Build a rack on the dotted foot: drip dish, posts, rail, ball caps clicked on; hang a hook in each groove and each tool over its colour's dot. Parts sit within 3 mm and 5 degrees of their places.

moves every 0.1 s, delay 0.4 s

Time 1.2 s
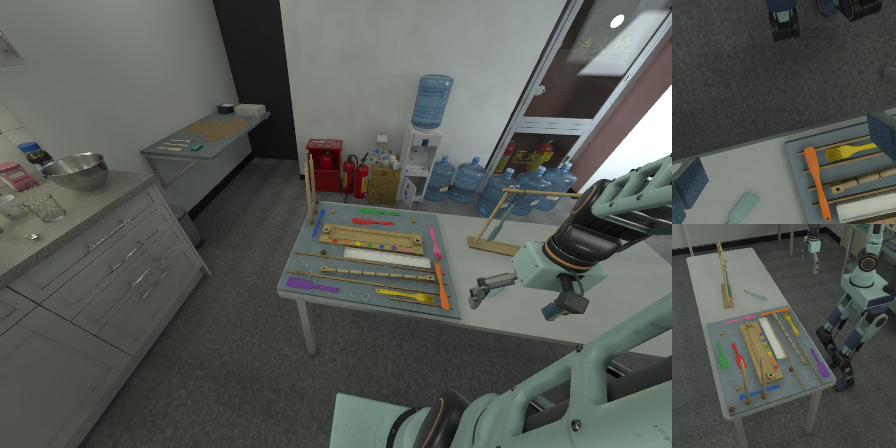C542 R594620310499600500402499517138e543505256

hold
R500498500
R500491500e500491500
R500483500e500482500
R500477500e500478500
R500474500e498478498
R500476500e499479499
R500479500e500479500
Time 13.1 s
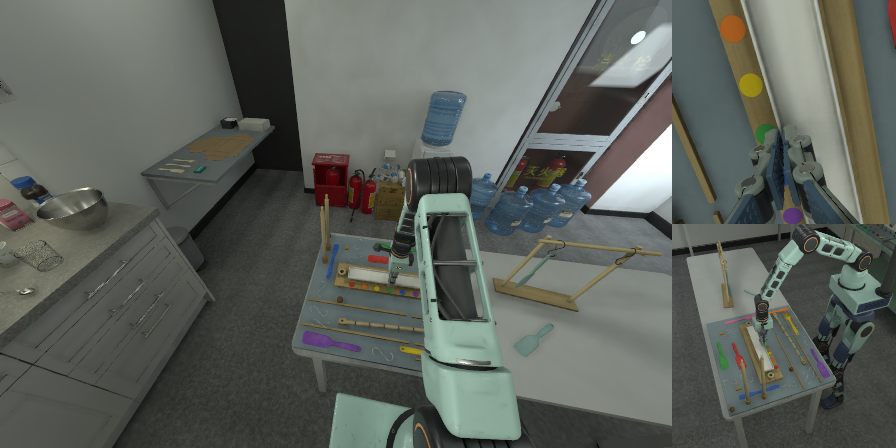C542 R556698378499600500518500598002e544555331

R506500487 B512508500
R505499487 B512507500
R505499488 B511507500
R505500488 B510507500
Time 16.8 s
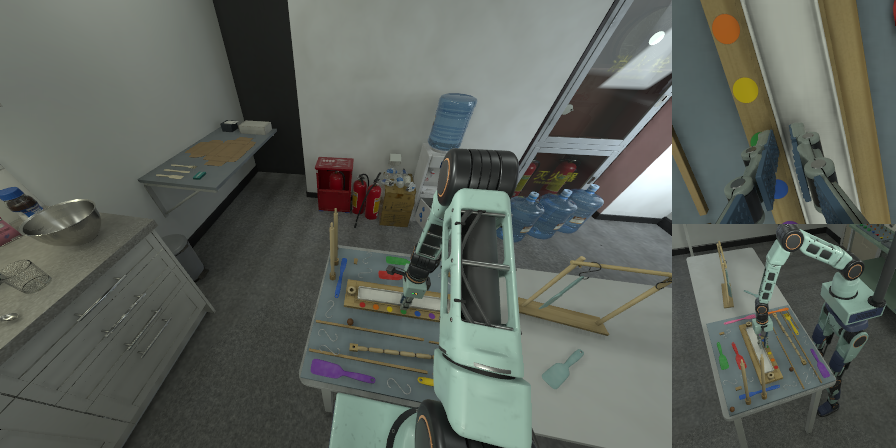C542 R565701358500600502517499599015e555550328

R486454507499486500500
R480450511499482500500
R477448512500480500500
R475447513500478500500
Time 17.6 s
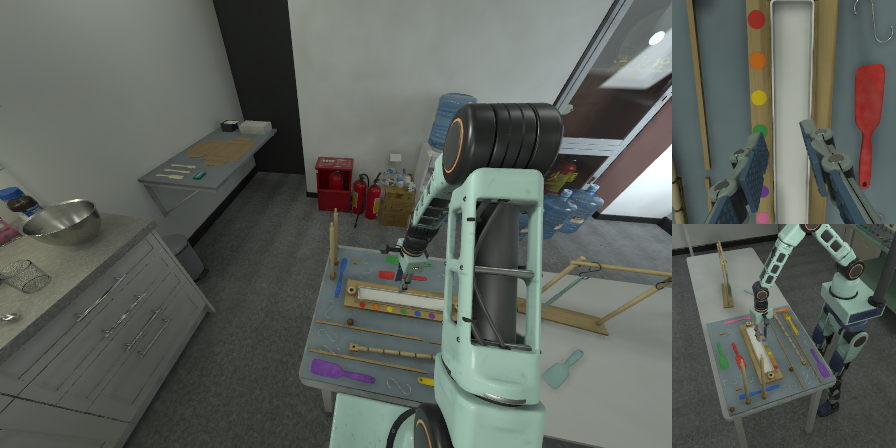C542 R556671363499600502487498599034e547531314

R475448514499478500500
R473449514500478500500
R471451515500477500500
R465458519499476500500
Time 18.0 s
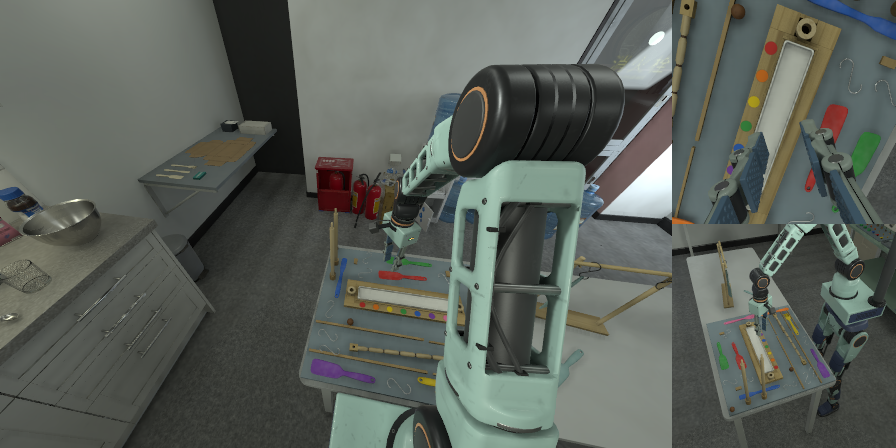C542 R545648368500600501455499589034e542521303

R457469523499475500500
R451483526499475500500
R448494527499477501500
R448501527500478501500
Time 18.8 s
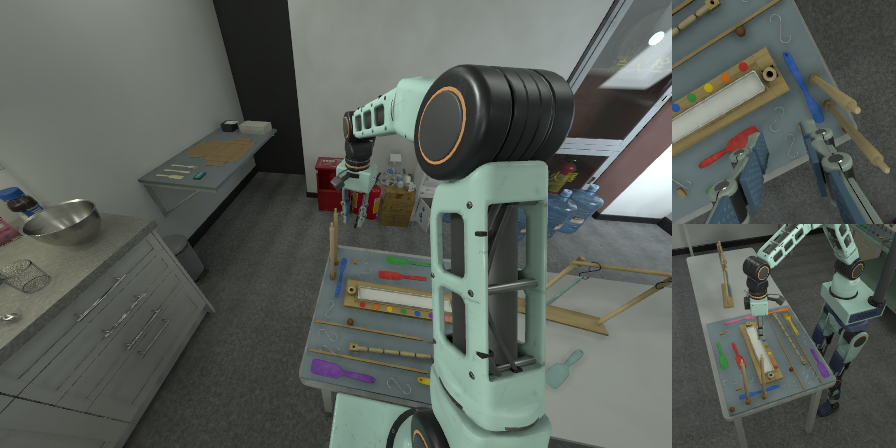C542 R511618385500600499407500537034e534521303

R498500502
hold
hold
hold
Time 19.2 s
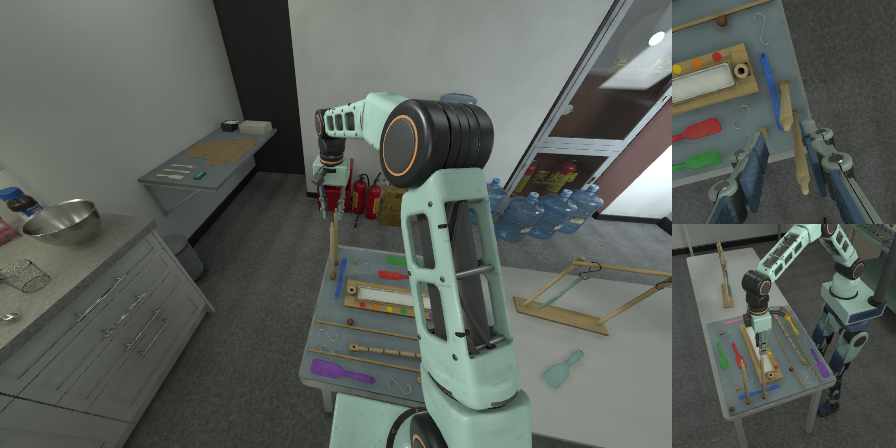C542 R497619392500600499401500517034e528530313

hold
hold
R500511500
R500522499
R500529499
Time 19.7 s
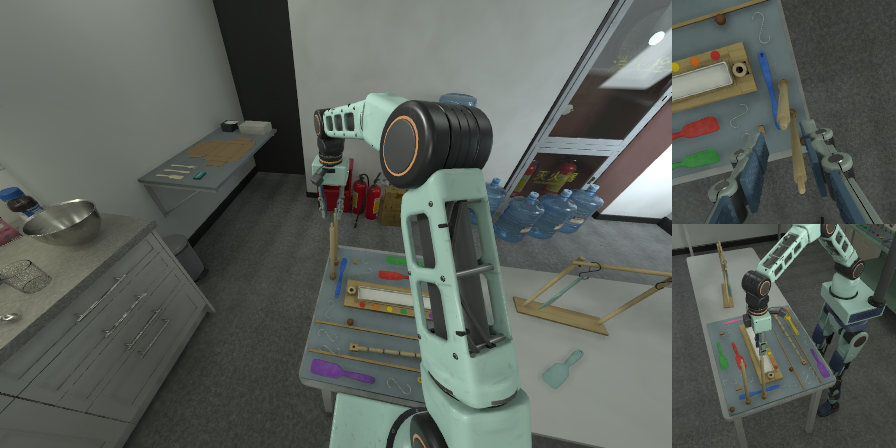C542 R497619392499600500401500517034e528530313

R499531499
R499530499
R500526500
R500521500
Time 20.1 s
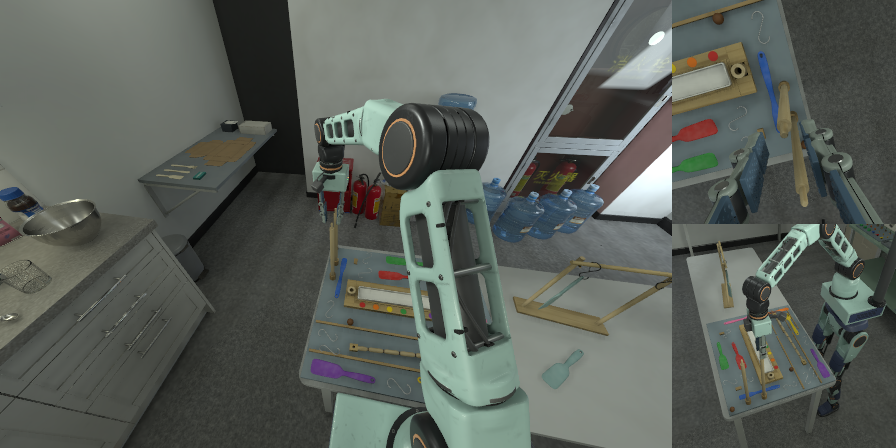C542 R497626392499600499402500517034e528531314

R500518499
R500510500
hold
R501500500
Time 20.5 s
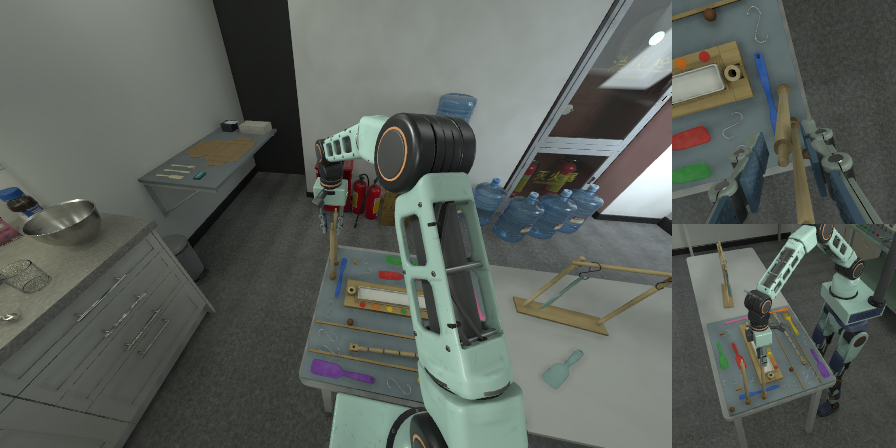C542 R496638392499600499402500517034e528534317

R500500500500500500466
hold
hold
hold
hold
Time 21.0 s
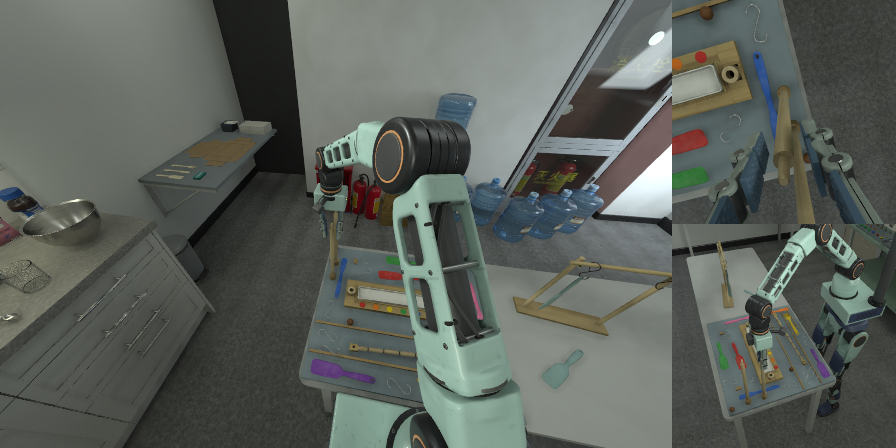C542 R496642392499600500402500517034e527536319

hold
hold
hold
R501490500
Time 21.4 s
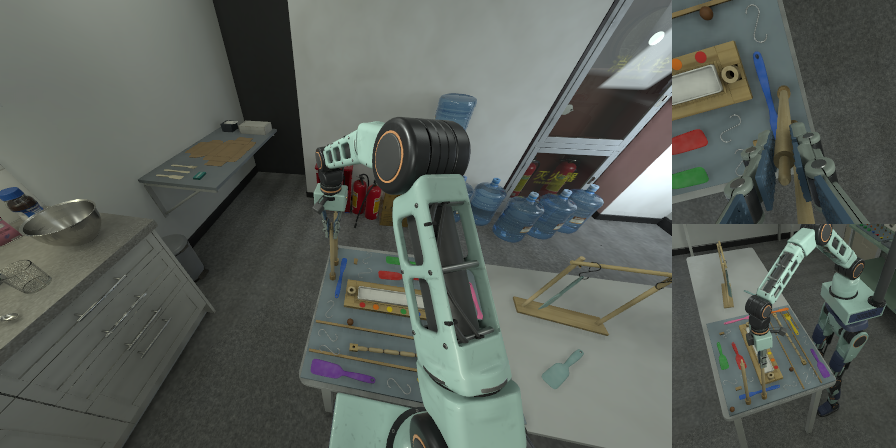C542 R496642392499600499402500517015e527536319

R501479500
R501471500
R503471497
R514481485
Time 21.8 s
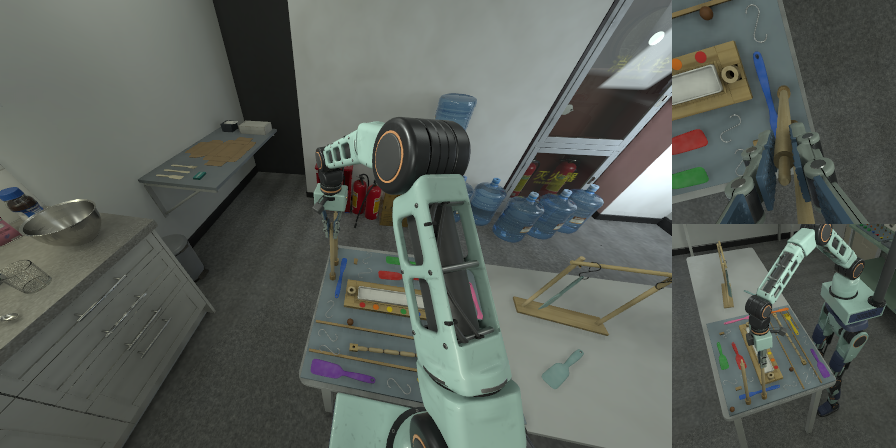C542 R496642392499600499402500517015e527536319

R527493472
R535501465
R535504464
R527504472
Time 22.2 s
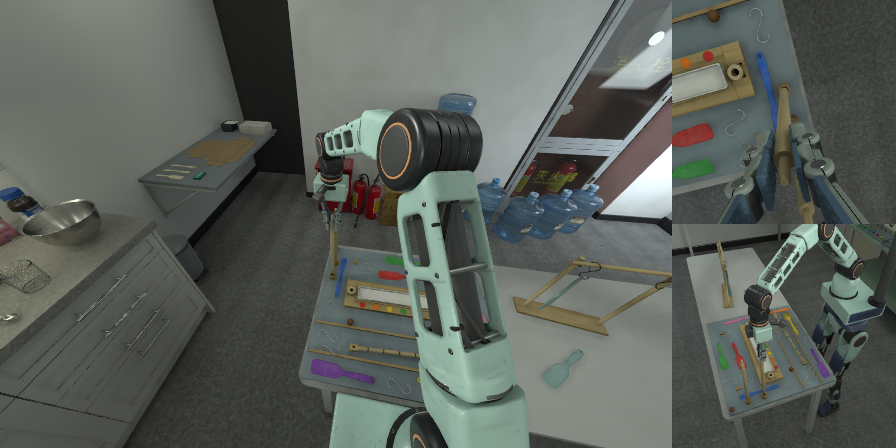C542 R497631391499600500402499517015e528532315

R518503481
R509502491
R503501497
hold
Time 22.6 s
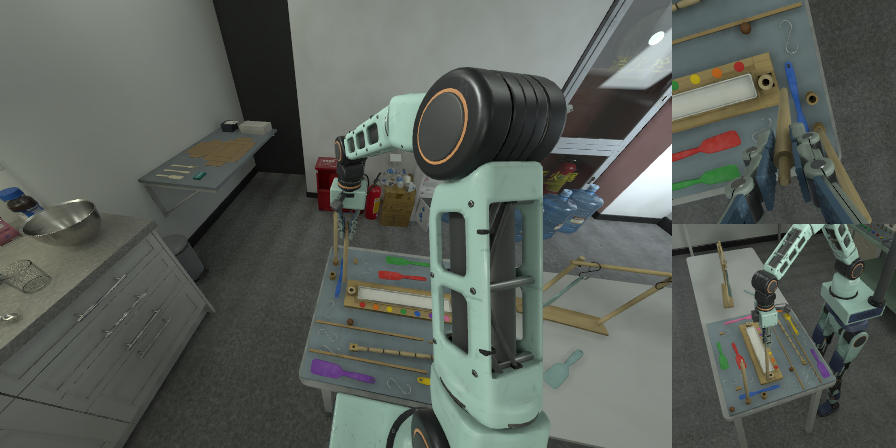C542 R511630378499600500402499517015e535521303

hold
hold
hold
hold
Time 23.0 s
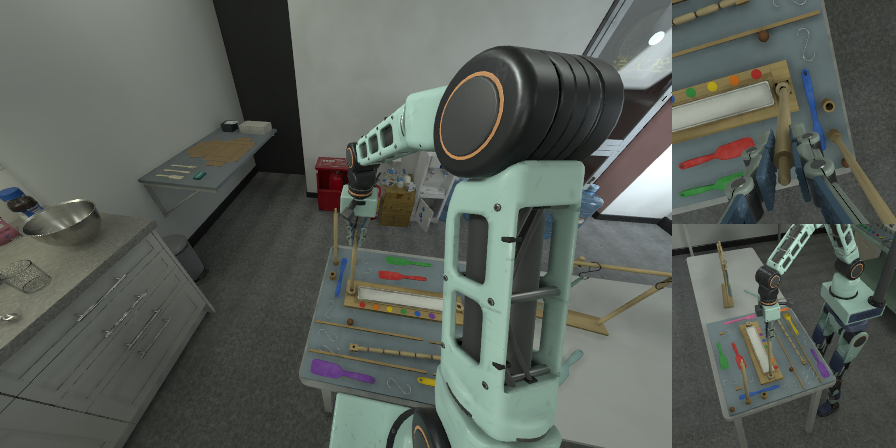C542 R516631372499600500402499517015e537518299

R500501500
R500503499
R500505499
R500505500
R500505500
R500505500
R500505500
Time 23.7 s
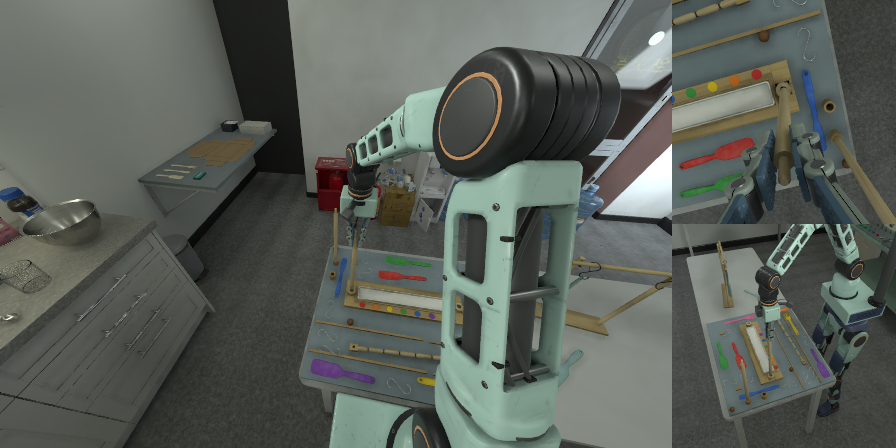C542 R516632372499600500402500517015e537519300

R500505500
R500506500
R500505500
R500505500
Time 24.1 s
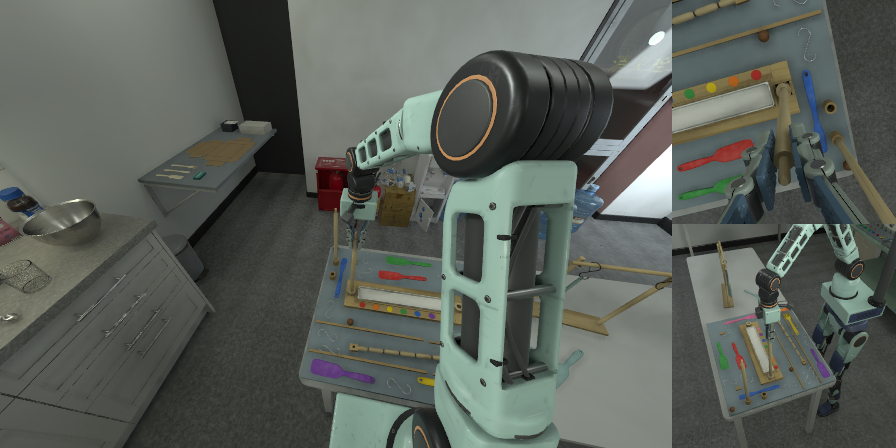C542 R516634372500600500402500517015e537519300

R500505500
R500505500
R500505500
R500505500
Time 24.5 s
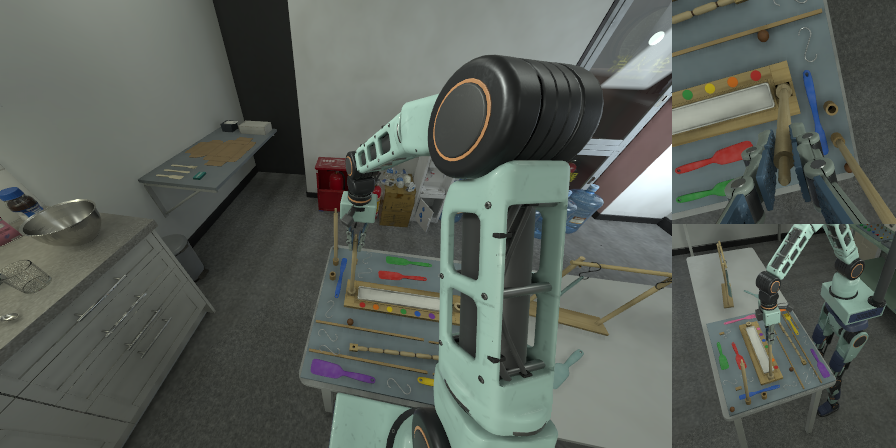C542 R516636372500600500402500517015e537520301

R500505500
R500505500
R500505500
R500504500
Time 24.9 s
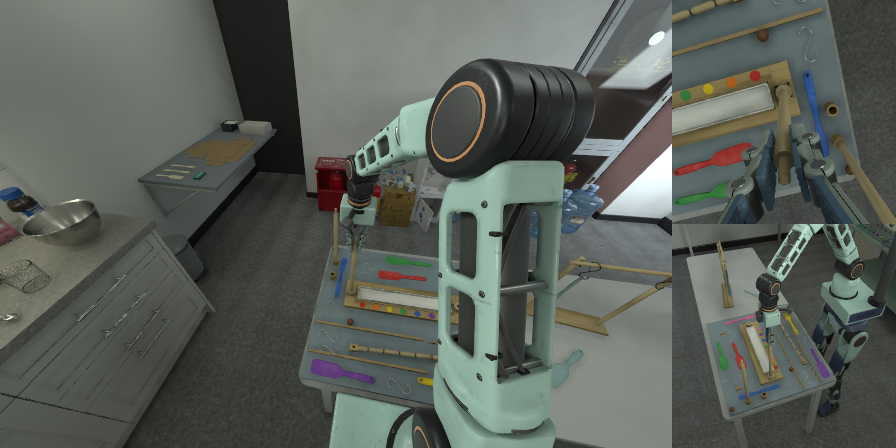C542 R516639372500600500402500517015e537521303

hold
R500500500
hold
hold
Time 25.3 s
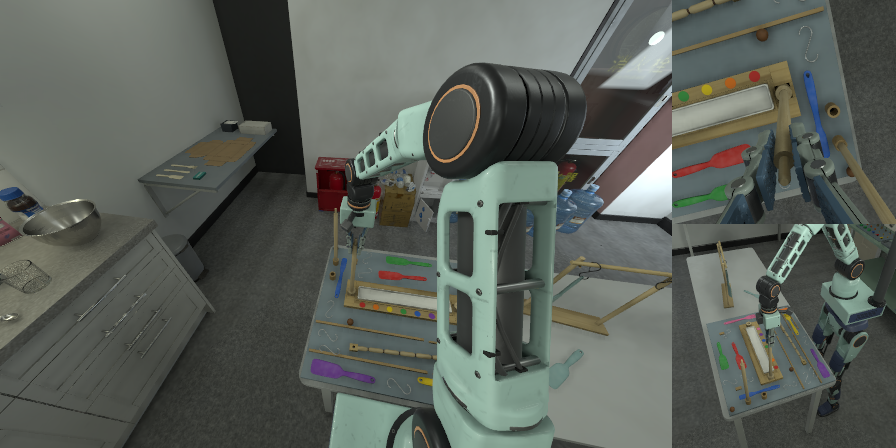C542 R516641372500600500402500518015e536521304

hold
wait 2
R500500500500500500519
hold
hold
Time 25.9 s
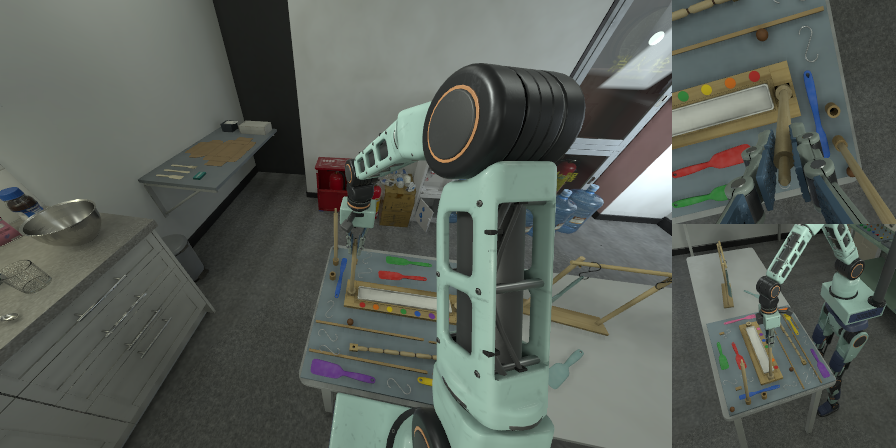C542 R516641372500600500402500518015e536521304

hold
hold
hold
R500495500
R500484500
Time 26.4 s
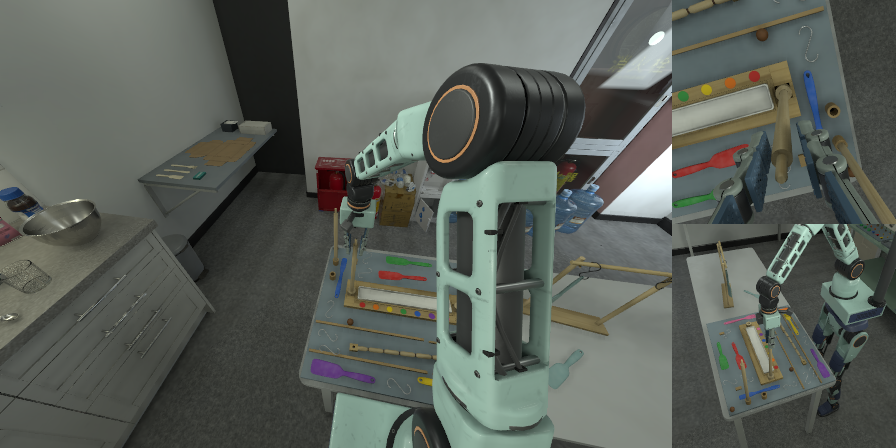C542 R516641372500600500402500517034e536521304

R500472500
R500462500
R498459503
R496462509
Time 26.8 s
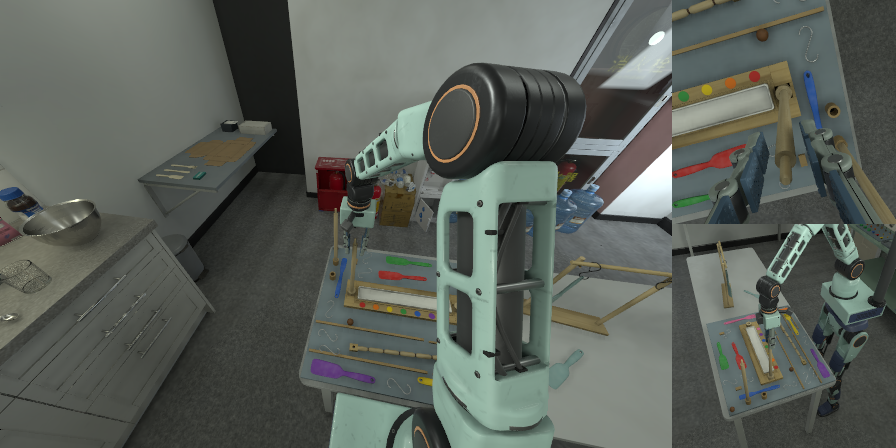C542 R516640372500600500402500517034e536521303

R492473520
R485489537
R481501549
R480505552
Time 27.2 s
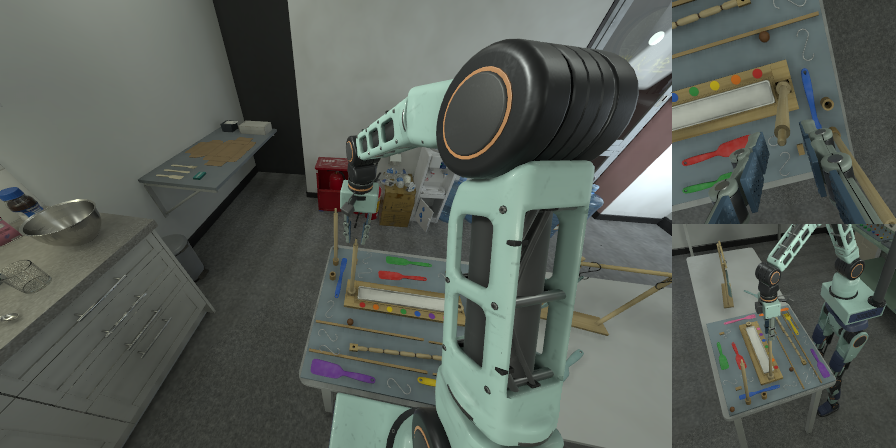C542 R516625373499600500402499518034e537517297

R480504550
R481503547
R484503541
R488503530
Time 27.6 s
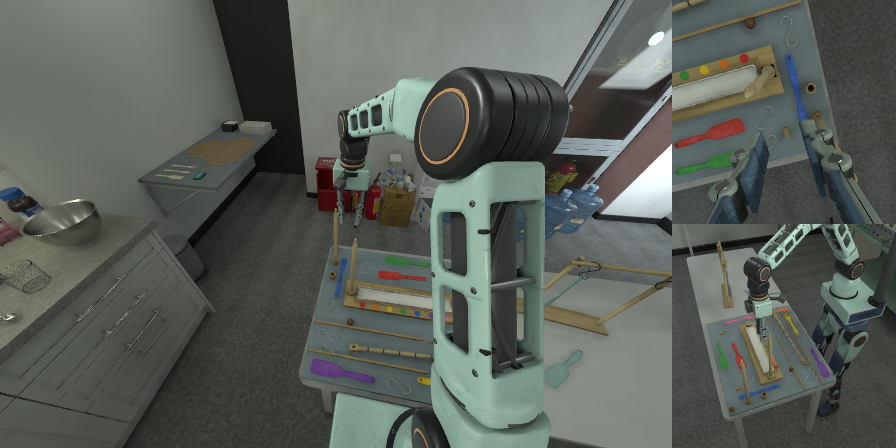C542 R510618387500600499401500517034e534524307

R493502518
hold
R499500502
hold
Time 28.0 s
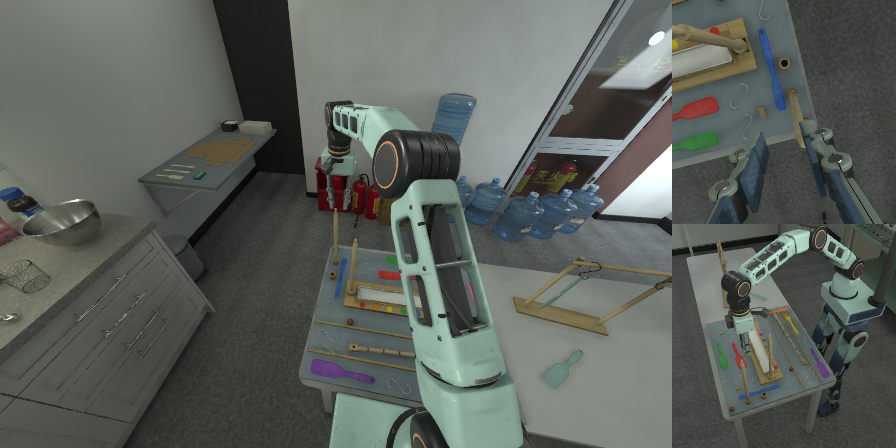C542 R502619407500600499401500517034e527543324

hold
hold
hold
hold
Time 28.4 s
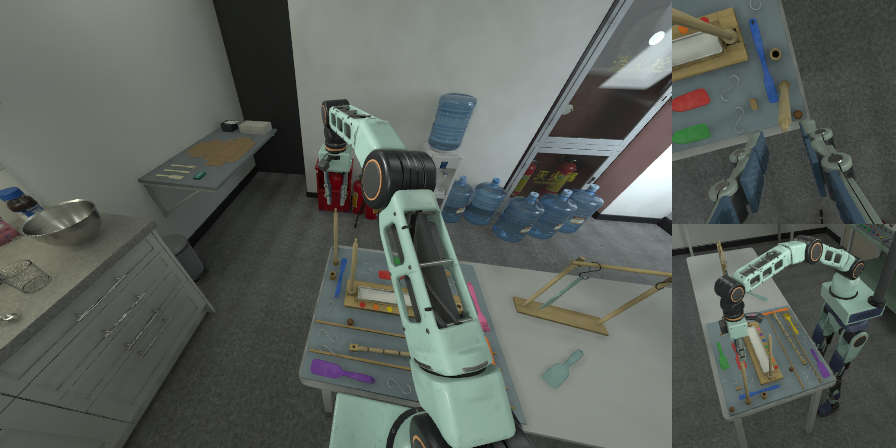C542 R500619412500600499401500517034e525550329

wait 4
R500502500
R500511500
R500521500
R500529500
R500531500
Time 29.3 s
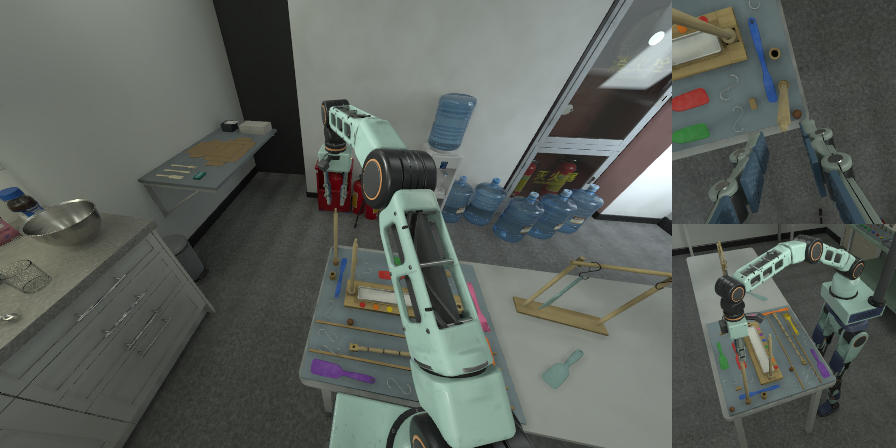C542 R500619412499600500401500517034e525550328

R500529500
R501526500
R501522500
R500518500
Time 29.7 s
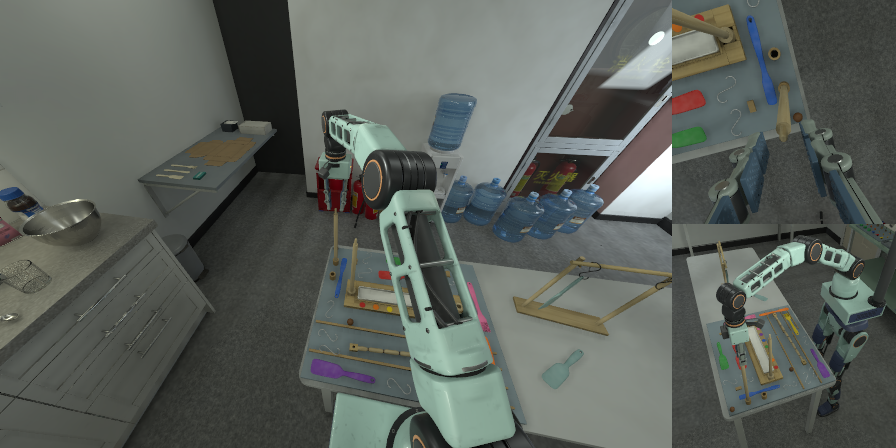C542 R500627412499600499401500517034e525550329

R500510500
R500503500
hold
R500500500500500500466
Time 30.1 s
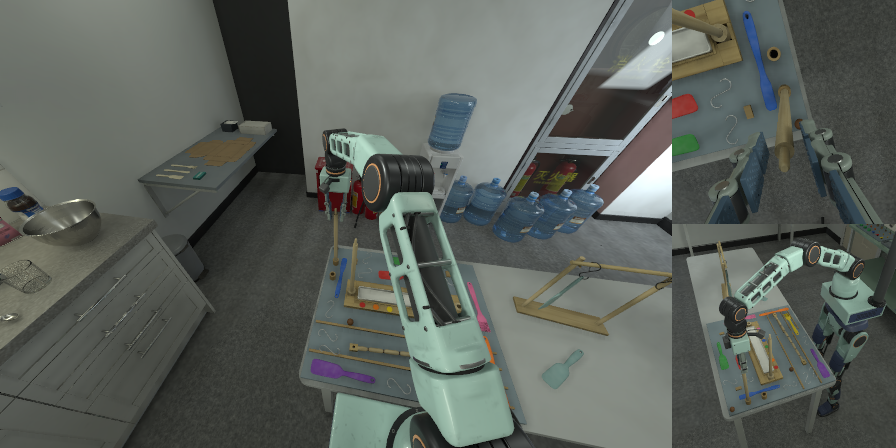C542 R500639412499600499401500517034e525553330

hold
hold
hold
hold
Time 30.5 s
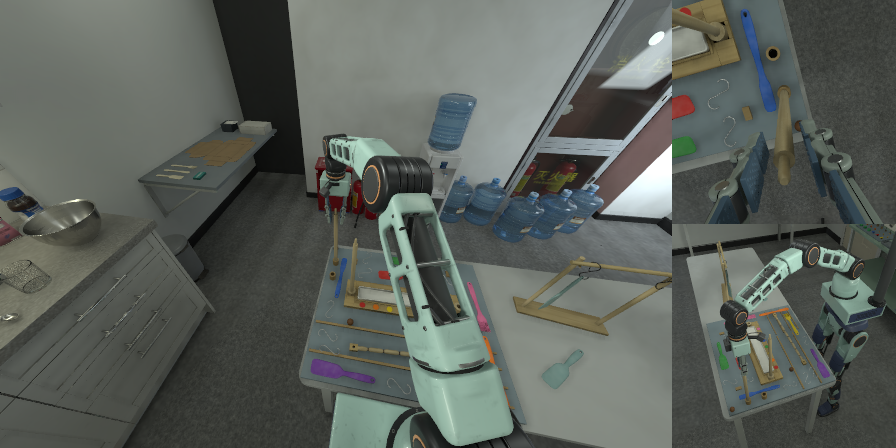C542 R500642412499600499401500517034e525554331

hold
hold
hold
R500489500
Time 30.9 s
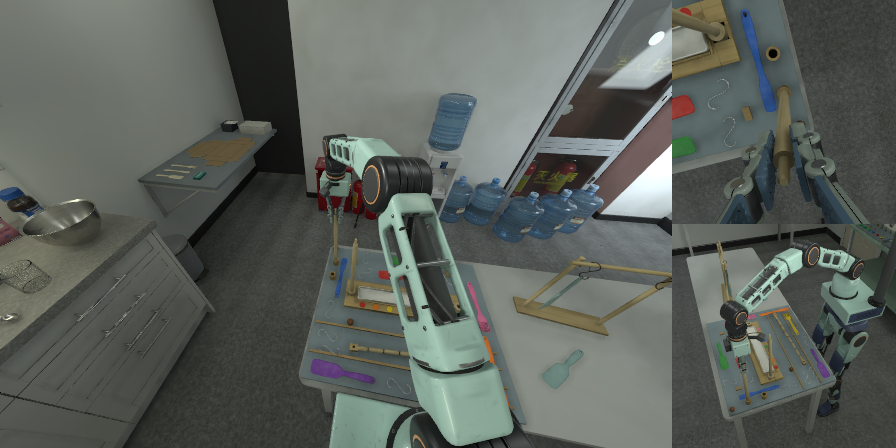C542 R500642412499600499401500517015e525554331

R500478500
R500471500
R504471498
R519479491
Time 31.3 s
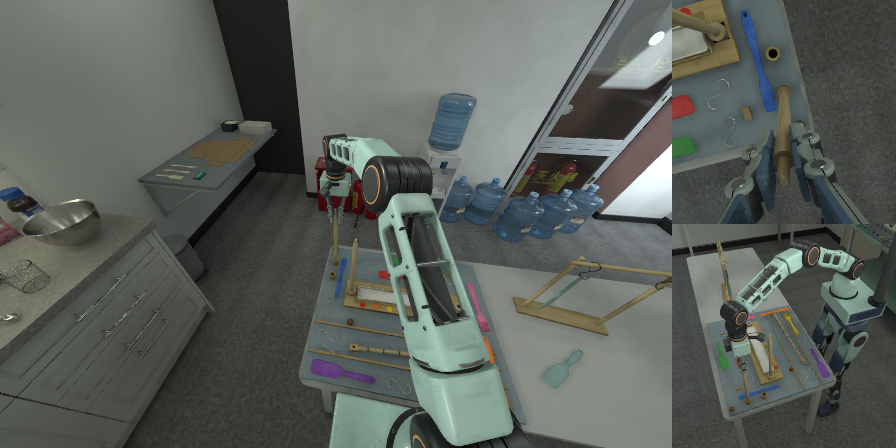C542 R500642412500600499401500517015e525554330

R536490482
R547496477500500501500
R551499475
R552501475
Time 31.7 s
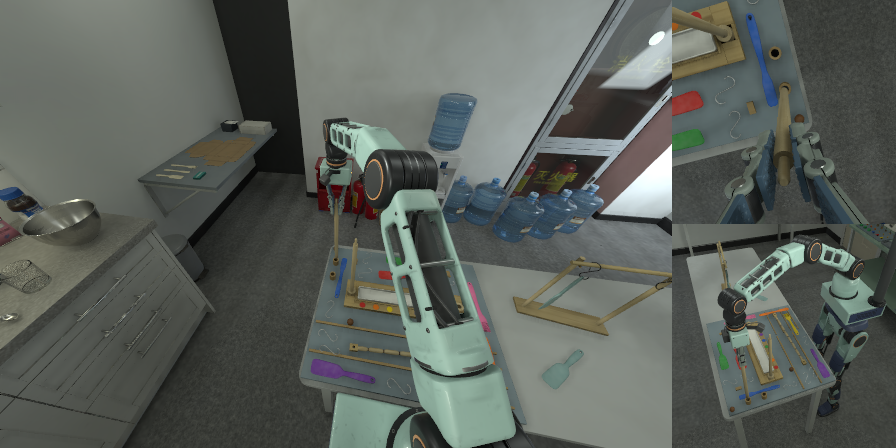C542 R501630411499600500401500517015e526550328

R552502475
R552501475
R552501475
R552501474
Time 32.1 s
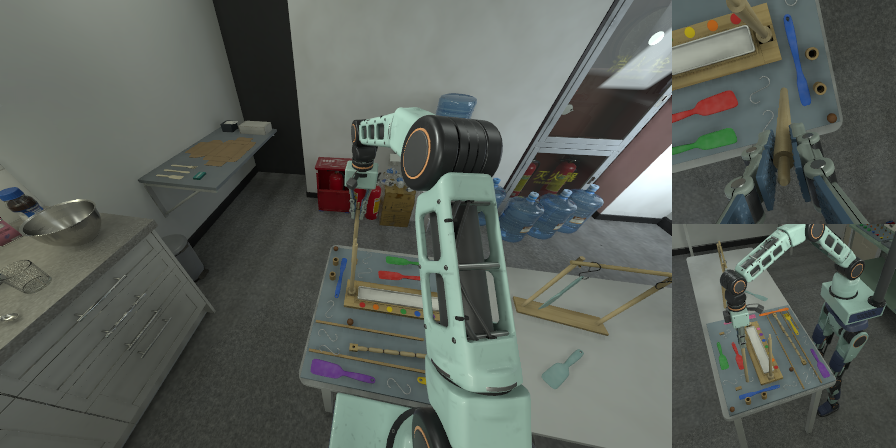C542 R522629401498600500401498517015e537536320

R552501474e522488482
R552501475e522490483
R553502475e519492484
R552501475e517494484
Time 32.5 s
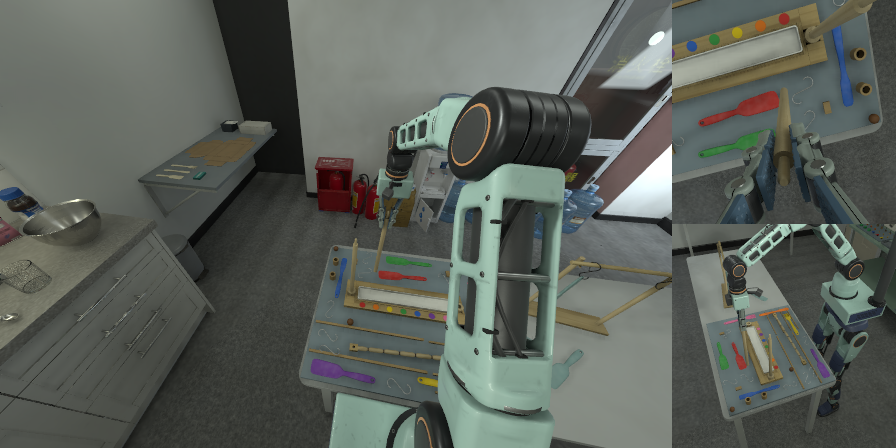C542 R545629390498600500401498517015e547527310

R552501474
R552501475
R552502475
R552502474
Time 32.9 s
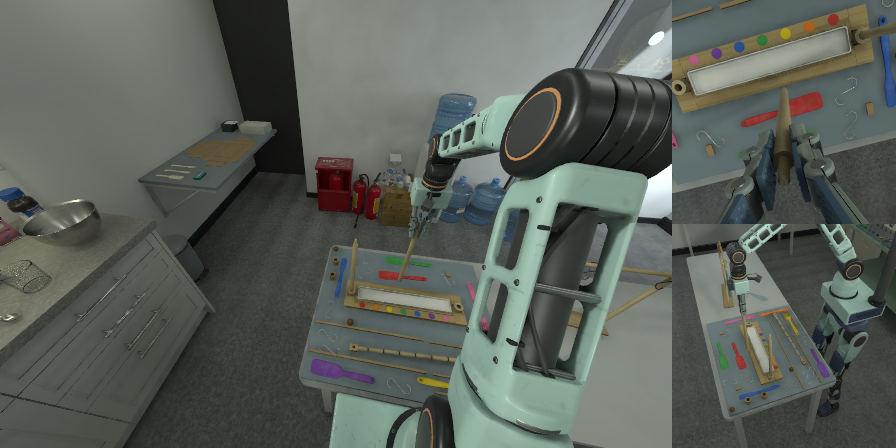C542 R568630379498600500401498517015e556522302

R552501474
R551501476
R547501478
R536501482
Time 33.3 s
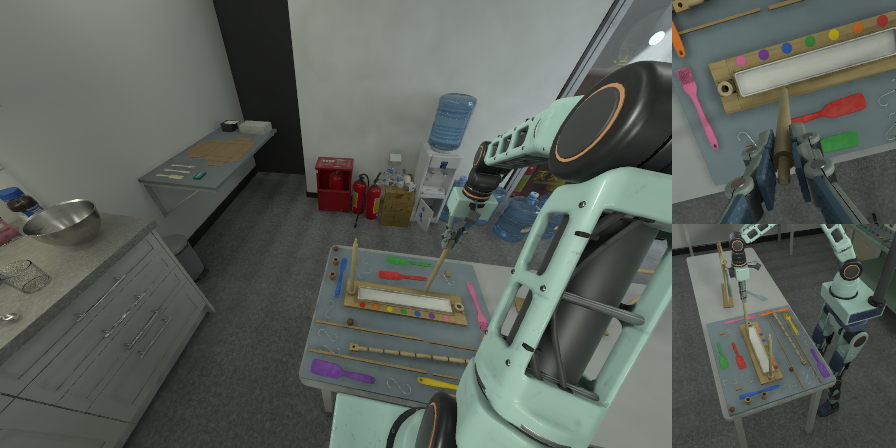C542 R591631368498600500402498517015e564520296

R524501488500500499500
R511500495
R503500499
R500500500
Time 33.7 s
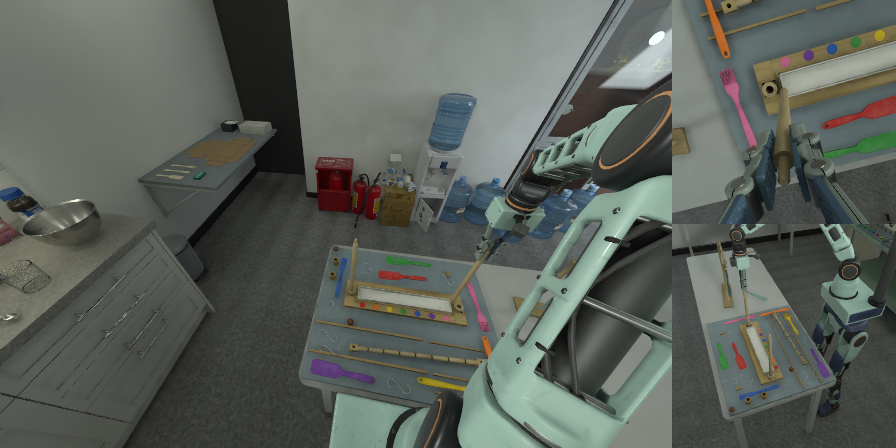C542 R612631358498600500402498517015e571521292

hold
hold
R500500502 B498500500
R500500506 B495499500
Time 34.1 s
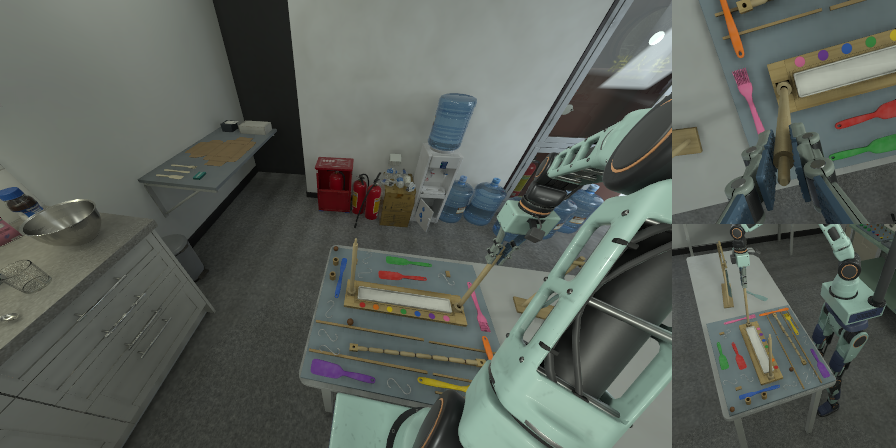C542 R617631356499600500401499517015e574522291

R500499509 B491499500
R501499511 B489499500
R501500512 B488499500
R501501512 B488499500
R501500511 B488499500
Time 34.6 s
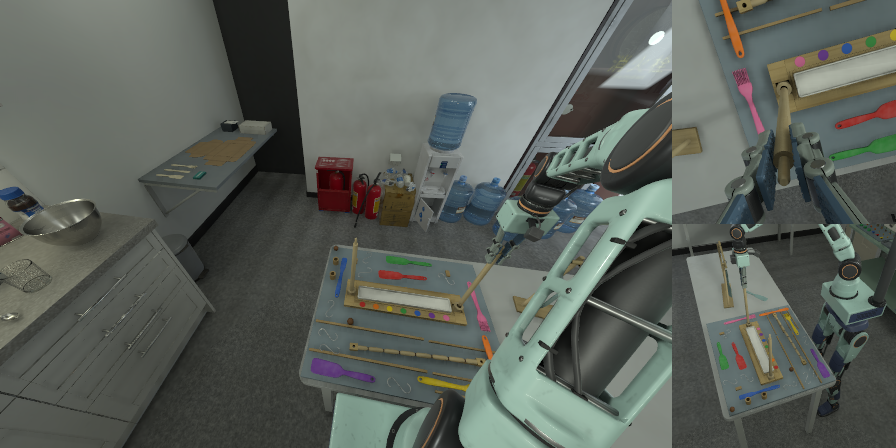C542 R617631357499600500401499517015e574522292

R501500509 B490499500
R500500506 B494499500
hold
hold
